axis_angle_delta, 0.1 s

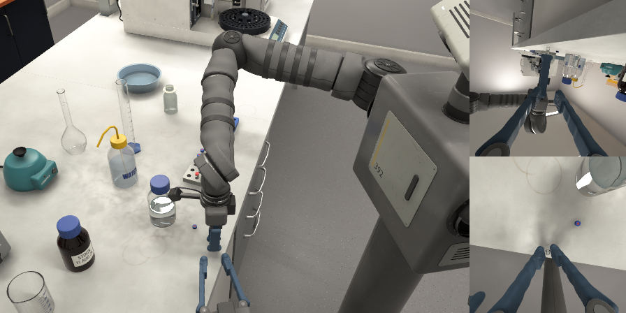R 454 -95 36, 1 1 -100, -11 -99 -1, 12. L 471 17 108, 0 -100 0, 100 0 0, 30. Camera 564 518 860, -18 -73 -66, -98 19 5

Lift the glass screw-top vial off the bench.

right position: 0.0 0.0 0.0; gripper: 0.0
left position: 0.0 0.0 0.0
